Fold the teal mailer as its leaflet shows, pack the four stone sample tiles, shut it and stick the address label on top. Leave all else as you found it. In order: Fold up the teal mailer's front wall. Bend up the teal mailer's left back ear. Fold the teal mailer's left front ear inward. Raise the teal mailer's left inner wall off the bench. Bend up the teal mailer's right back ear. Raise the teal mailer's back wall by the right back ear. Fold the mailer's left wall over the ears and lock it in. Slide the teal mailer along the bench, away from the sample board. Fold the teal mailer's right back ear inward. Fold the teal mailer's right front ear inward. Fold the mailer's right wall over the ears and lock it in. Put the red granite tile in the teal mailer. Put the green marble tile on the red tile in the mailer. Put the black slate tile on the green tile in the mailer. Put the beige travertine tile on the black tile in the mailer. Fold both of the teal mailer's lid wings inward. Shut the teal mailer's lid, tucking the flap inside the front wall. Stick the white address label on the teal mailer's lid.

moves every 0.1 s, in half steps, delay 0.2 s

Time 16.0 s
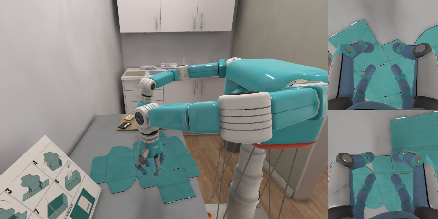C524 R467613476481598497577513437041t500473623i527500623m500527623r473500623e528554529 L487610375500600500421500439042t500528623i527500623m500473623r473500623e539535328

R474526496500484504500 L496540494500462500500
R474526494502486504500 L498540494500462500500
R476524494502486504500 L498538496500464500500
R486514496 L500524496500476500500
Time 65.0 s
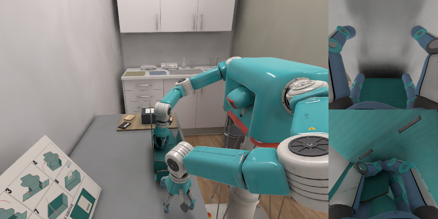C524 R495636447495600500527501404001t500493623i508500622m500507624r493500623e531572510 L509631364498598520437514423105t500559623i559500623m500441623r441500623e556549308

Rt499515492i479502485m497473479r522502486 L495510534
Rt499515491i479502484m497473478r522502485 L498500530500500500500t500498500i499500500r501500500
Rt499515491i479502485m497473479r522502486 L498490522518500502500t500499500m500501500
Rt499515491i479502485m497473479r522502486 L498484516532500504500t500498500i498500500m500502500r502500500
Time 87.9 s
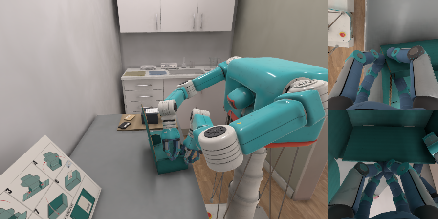C524 R508619403508590456584471455000t500495622i505500622m500506624r493500624e532570493 L526629411480598491446482418011t500517621i505500617m500492618r487500620e534563344

R493460560514500504500t500481501i520500501r481500501 Li496500499m500507497r506502497
R489472584522500504500r486500501 Lt500493496i498500500m500505498r504503498
R482482602526502506500m500507500 Lt500495498i499500501m500503499r503503499
R480490608528502508500 Lt501494497i498500499m500504498r504503498
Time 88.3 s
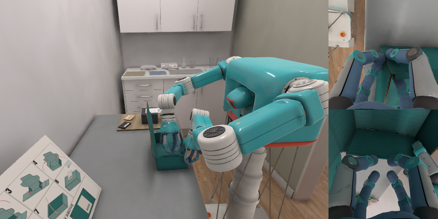C524 R506613414506593465585476453035t500475623i523500623m500523623r477500623e528564502 L526629411481598491446482418009t500514621i505500618m500492619r488500620e535563344

R480496606528502510500 Lt501493497i496500498m500506497r505503498
R478504606526502514500 Lt501492496i495500497m500507496r506503497
R476512600522500516500t500506500i495500500m500495500r505500500 Lr506503497
R479520584518500514500 Lr506503497
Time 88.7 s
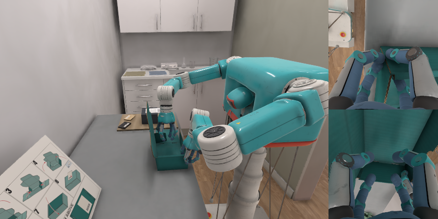C524 R501612437499599484585493448042t500473623i528500623m500528623r473500623e527559515 L526629411481598491446482418009t500514621i506500618m500492619r488500620e535563344

R481526562514502512500m500495500r505500500 Lr506503497
R483532536510502508500t500503499i496500499m500495499r504500499 Lr506503497
R486538514t500501500i498500500m500498500r502500500 Lt501494497i498500499m500505498r504503499
R488542502 Lr504503499
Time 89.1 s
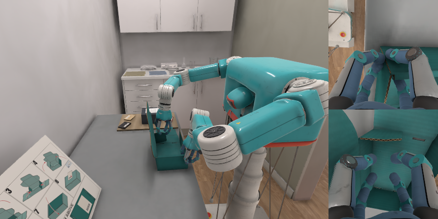C524 R496617454489599496585508447031t500478623i523500623m500523623r477500623e529560523 L526629411481598491446482418009t500514621i505500618m500492619r488500620e535563344

R488542498500500498500t500499500 Lt501493496i496500498m500506497r505503498
R488544498 Lt501492496i495500497m500507496r506503497
R490540498 Lt501492496r507503497
R494524500 Lr507503496
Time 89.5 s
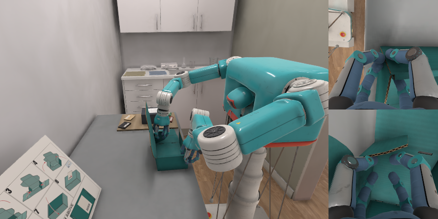C524 R494627455489599497585508448028t500480623i522500623m500521623r479500623e529564521 L526629411480598491446482418009t500514621i505500618m500492619r488500620e534563344

Rt500498501e498496498 Lt501493496r507503496
Rt500498501 Lt501493496r507503496
Rt500504500i495500500m500495500r505500500 Lt501493496r507503497
Rt500505500 Lt501493496r507503497
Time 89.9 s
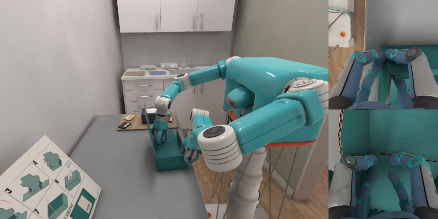C524 R492631455489599498585508448030t500478623i522500623m500522623r479500623e529565520 L526629411481598491446482418008t500514621i505500618m500492619r487500620e534563344

Rt500506500i495500500m500494500r505500500 Lt501493496r507503497
Rt500505500i495500500m500494500r506500500 Lt501493496r507503496
Rt500505500i495500500m500494500r506500500 Lt501493496r507503496
Rt500505500i495500500m500494500r506500500 Lt501493496r507503497
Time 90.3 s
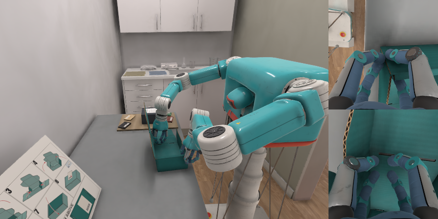C524 R492631455489599497585508447020t500483623i517500623m500517624r483500623e529565520 L526629411481598491446482418008t500514621i505500618m500492619r487500620e534563344

Rt500505500i495500500m500494500r506500500 Lt501493496r507503497
Rt500505500i495500500m500494500r506500500 Lt501493496r507503497
Rt500505500i495500500m500494500r506500500 Lt501493496r507503497
Rt500505500i494500500m500493499r507500499 Lt501493496r507503497
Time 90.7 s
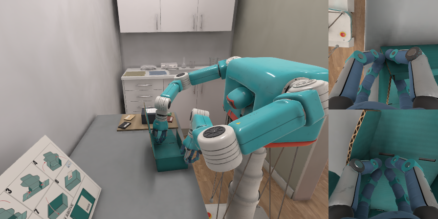C524 R492631455489599497585508448008t500489623i512500623m500510624r490500624e529565520 L526629411481598491446482418008t500514621i505500618m500492619r487500620e534563344

Rt500506500i494500500 Lt501493496r507503497
R502502500t500504499i495500499m500496498r504500498 Lt501493496r507503497
R504506500t500506497i492500496m500490495r510500495 Lt501493496r507503497
R506506500t500506496i491500495r511500495 Lt501493496r507503497
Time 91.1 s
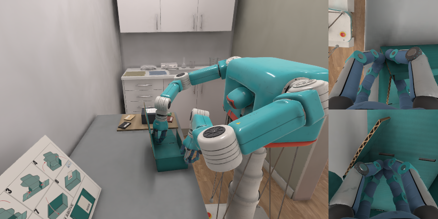C524 R492631455489599497585508448001t500493625i508500625m500507625r492500625e529565520 L526629411481598491446482418008t500514621i505500618m500492619r487500620e534563344

R506506498 Lt501493496r507503497
R504506500t500506497 Lt501493496r507503497
R504506500r510500495 Lt501493496r507503497
Lt501493496r507503497
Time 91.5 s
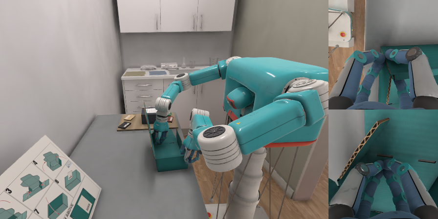C524 R493633454489599497585508448000t500493624i507500624m500507625r493500625e530566520 L526629411481598491446482418008t500514621i505500618m500492619r488500620e534563344

Lt501493496r507503497
Rr509500495 Lt501493496r507503497
Rt500505497m500491495 Lt501493496r507503497
R504496494i493500496 Lt501493496r507503497
R518490480 Lt501493496r507503497
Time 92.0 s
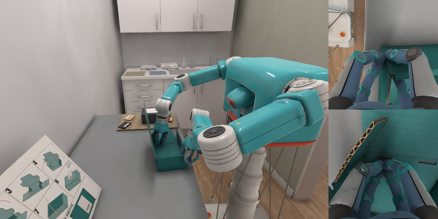C524 R493634455489599497585508448000t500493624i507500624m500507625r493500625e530566520 L526629411481598491446482418008t500514621i505500618m500492619r488500620e534563344

R531480464500500498500m500492495 Lt501493496r507503497
R531462454496502494500 Lt501493496r507503497
R527442450490506492500r508500495 Lt501493496r507503496
R521426448486508490500m500492496 Lt501493496r507503496
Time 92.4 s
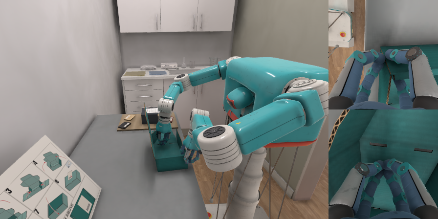C524 R498630448491600496585505447000t500493624i508500624m500507624r493500625e529565516 L526629411481598491446482418008t500514620i505500618m500492619r488500620e534563344

R519422440484508488500 Lt501493496r507503497
R517438428482506488500 Lt501493496r506503497
R515462418480504490500r508500496 Lt501493496r506503497
R515484406480502494500t500504497 Lt501493496r507503497
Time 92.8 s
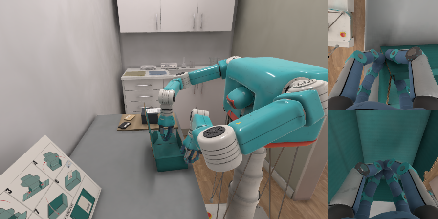C524 R502616435499599485581492442000t500493624i508500624m500507624r493500624e528562510 L526629411481598491446482418008t500514620i505500618m500492619r487500620e535563344

R516498400480500498500m500493496 Lt501493496r506503497
R516502398480500498500 Lt501493496r506503497
R513502410482500498500 Lt501493496r507503497
R509502448488500500500 Lt501493496r506503497
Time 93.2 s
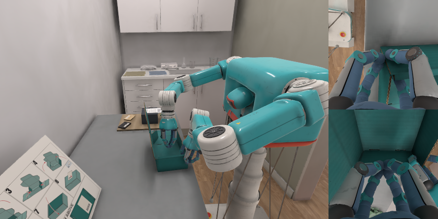C524 R505614413503596471580481444000t500493623i507500624m500507624r493500624e529564496 L526629411481598491446482418008t500514620i505500618m500492619r488500620e534563344

Ri494500496r507500496 Lt501493496r506503497
Lt501493496r507503497
Lt501493496r506503497
R502494512504500500500t500503498i495500497m500494496r506500496 Lt501493496r506503497
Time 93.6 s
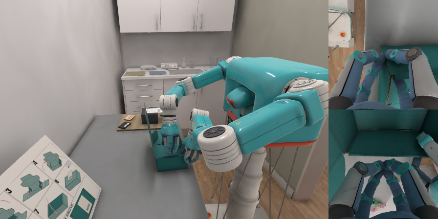C524 R506615406503594466580477445000t500493623i508500624m500507624r493500624e530565492 L526629411481598491446482418008t500514620i505500618m500492619r488500620e535563344

R503482550512498504500t500495500i503500499m500503499r497500499 Lt501493496r506503497
R503472584518494510500t500483500i515500500m500517500r484500500 Lt501493496r506503497
R499478596520488516500t500480500i521500500m500523500r478500500 Lt501493496r506503497
R495490592520482522500t500483500m500520500e489474570 Lt501493496r506503497
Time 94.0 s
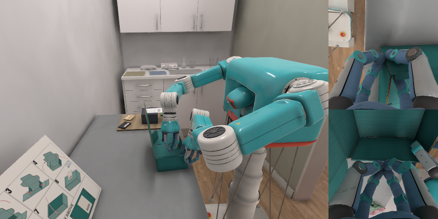C524 R506612416500596473582484445009t500488623i511500623m500510623r489500623e528563499 L526629411481598491446482418008t500514620i505500618m500492619r488500620e535563344

R495494590520478524500i511500500 Lt501493496r506503497
R495494590520476524500m500505500r495500500 Lt501493496r506503497
R495496588520476524500t500499500m500501500 Lt501493496r506503497
R491496586520476524500 Lt501493496r506503497
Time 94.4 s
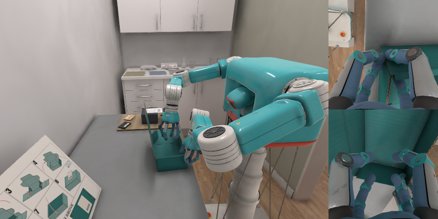C524 R505611436486598486590507458044t500471623i528500623m500529623r471500624e527558515 L526629411481598491446482418008t500514620i505500618m500492619r488500620e534563344

R483500582518476524500t500501500r501500500 Lt501493496r506503497
R475504576516476524500 Lt501493496r506503497
R465510569514474524500i499500500m500499500 Lt501493496r506503497
R457514561514472524500 Lt501493496r506503497
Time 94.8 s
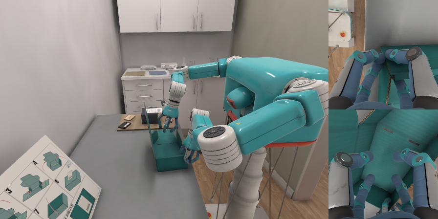C524 R500611454470595494593528477044t500472623i529500623m500529623r471500624e529554529 L526629411481598491446482418008t500514620i505500618m500492619r488500620e534563344

R451518555512474522500 Lt501493496r506503497
R455524545508476520500 Lt501493496r506503497
R472534530504484514500 Lt501493496r506503497
R490544516502492506500 Lt501493496r506503497
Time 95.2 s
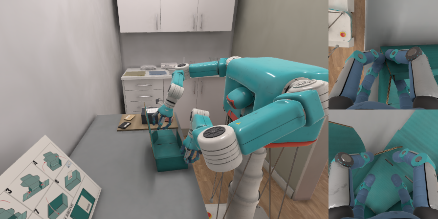C524 R490616466456589494590544498043t500472623i528500623m500528623r472500624e532553538 L526629411481598491446482418008t500514620i505500618m500492619r488500620e534563344

R502548504 Lt501493496r506503497
R508546498498504498500t500505500i495500500m500495500r506500500 Lt501493496r506503497
R512534492494514494500 Lt501493496r506503497
R514520488490524490500t500505500m500495500r506500499 Lt501493496r506503497
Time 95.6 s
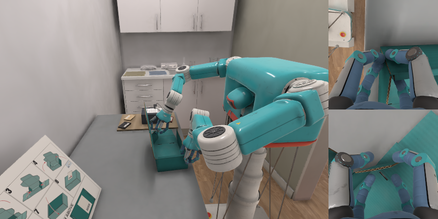C524 R489626468454589493589546501041t500473623i527500623m500527623r473500624e533559539 L526629411481598491446482418008t500514620i505500618m500492619r487500620e534563344

R516508484488530484500t500505500i495500500m500495500r505500499 Lt501493496r506503497
R514502484490532482500t500504499i494500498m500494498r507500498 Lt501493496r506503497
R514496482490532482500t500511495i484500493m500484493r517500493 Lt501493496r506503497
R512496482490530482500t500511495i483500492m500484492r517500492 Lt501493496r506503497
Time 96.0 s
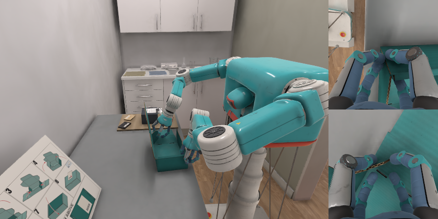C524 R492629465462593495591536479029t500479623i522500623m500521623r480500623e533563535 L526629411481598491446482418008t500514620i505500618m500492619r487500620e534563344

R510498480492530480500t500505498i494500498m500494498r506500498 Lt501494497i497500498m500505497r504503498
R510500478494532480500t500499501i501500502m500502502r498500502 Lt501493496i496500497m500507496r506503497
R508500476494530482500t500498502 Li495500497r507503497
R506502476494530484500t500498502i504500503m500504503r496500503 Lt501493496r507503497
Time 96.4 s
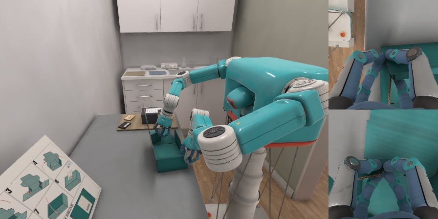C524 R495629461476597497587521456011t500486620i511500619m500510619r491500619e532565530 L526629411481598491446482418008t500514620i506500618m500492619r487500620e534563344

R506504478496530484500i502500501 Lt501493496r507503497
R506502480496526486500i500500501m500501501r499500501 Lt501493496r506503497
R504500488498516492500t500501500 Lt501493496r506503497
R502498496t500497501i505500502m500505502r494500502 Lt501493496r507503497
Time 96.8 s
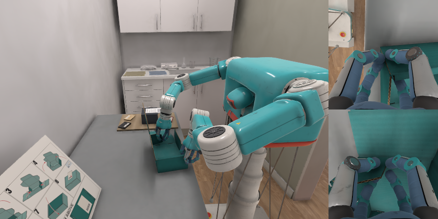C524 R496630456487599498578509438016t500484622i514500621m500514621r487500621e531567524 L526629411481598491446482418008t500513620i506500618m500493619r487500620e534563344

Rt500495502i506500502m500506502r493500502 Lt501493496r507503497
Rt500495501 Lt501493496r507503497
Rt500498501 Lt501493496r507503497
Lt501493496r507503497
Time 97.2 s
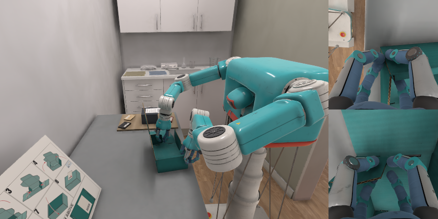C524 R496631456488599499576508436025t500480623i518500623m500518623r482500623e531568523 L526629411481598491446482418008t500513620i506500618m500493619r487500620e534563344

Rt500501500 Lt501493496r507503497
R498500500500498500500 Lt501493496r507503497
R496504500 Lr507503497
R494506498500496500500 Lr507503497
R494506498 Lr507503497
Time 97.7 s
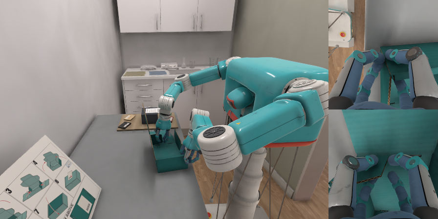C524 R496631456488599498577508436026t500480624i519500623m500520623r481500623e531568522 L526629411481598491446482418008t500513620i506500618m500493619r487500620e535563344

R496504498 Lr507503497
R500500498500498500500 Lr507503496
R502498500 Lr507503496
Rt500502500i499500500m500499500r501500500 Lt501493497r507503497
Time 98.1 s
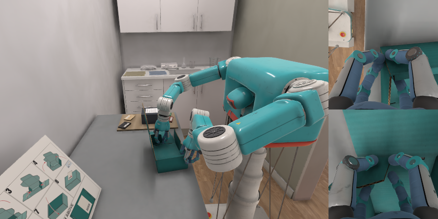C524 R495632456488599498578508438026t500480624i520500623m500520623r481500623e531568522 L526629411481598491446482418007t500513620i506500618m500493619r487500620e534563344

Rt500506500m500495500r505500500 Lt501493497r507503497
Lt501493497r507503497
Rt500501500m500495500r505500500 Lt501493496r507503496
Rm500494500r506500500 Lt501493496r507503497
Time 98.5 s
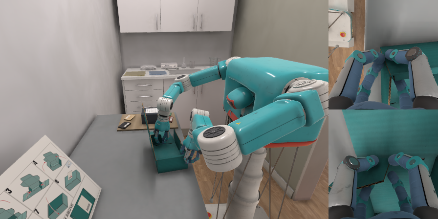C524 R495632456488599498578508438021t500483624i520500624m500518623r483500623e531568522 L526629411481598491446482418007t500513620i506500618m500493619r487500620e534563344

Rm500494500r506500500 Lr507503497
Rm500494500r506500500 Lr507503497
Rt500500499m500494499r506500499 Lr507503496
Rm500494499r506500499 Lr507503496
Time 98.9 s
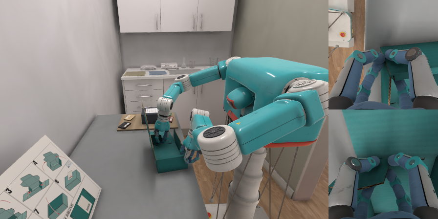C524 R495632456488599498578508438015t500483624i519500623m500511624r489500624e531568522 L526629411481598491446482418007t500513620i506500618m500493619r487500620e534563344

Rm500494500r506500500 Lr507503496
Rt500502499i498500499m500498499r502500499 Lr507503497
Rt500508497i488500495m500489493r511500493 Lr507503497
Rt500511496i484500493m500485490r515500490 Lr507503497
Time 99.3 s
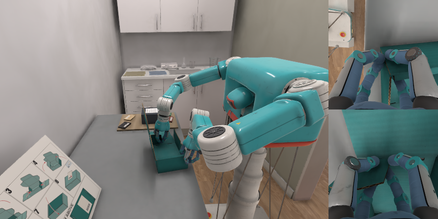C524 R495632456488599498578508438012t500483623i519500623m500508624r493500625e531568522 L526629411481598491446482418007t500513620i506500618m500493619r487500620e534563344

R500498494498510500500t500507497i489500495m500488493r512500493 Lr507503497
R500498488496526498500t500505498i492500496m500488493r512500493 Lr507503497
R500498482496536498500t500506497i490500495m500486491r515500491 Lr507503497
R500498482496538496500t500507496i488500493m500484489r517500489 Lr507503497
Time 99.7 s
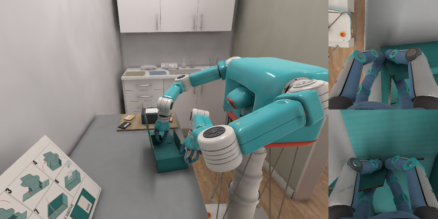C524 R494633455488599498575507434004t500489621i513500621m500506623r494500623e531569520 L526629411481598491446482418007t500513620i506500618m500493619r487500620e534563344

R500500484498536496500 Lr507503496
R500500486498534496500 Lr507503496
R500504488498528496500 Lr507503496
R502508492498520496500 Lr507502497
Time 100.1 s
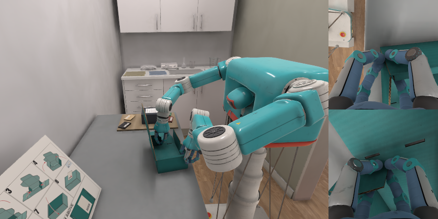C524 R494633451491600499554504416002t500490621i512500621m500505622r494500623e531571516 L526629411481598491446482418007t500513620i506500618m500493619r487500620e534563344

R504512494500514496500t500506497i488500494m500483489r518500488 Lr507502497
R504518496500512494500t500508496i486500492m500481487r520500486 Lr507502497
R504522498500510494500t500509495i484500491m500479485r522500484 Lr507502497
R506524500502510494500t500509494i483500490m500478484r523500483 Lr507502496
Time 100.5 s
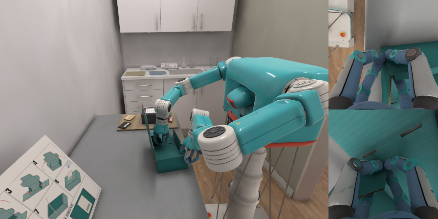C524 R494634449493600499541502409002t500490620i511500620m500505622r494500623e531572513 L526629411481598491446482418007t500513620i506500618m500493619r487500620e534563344

R504522500 Lr508502496
R504516502500502498500t500509495 Lr507502497
Lr507502497
Lr507502497
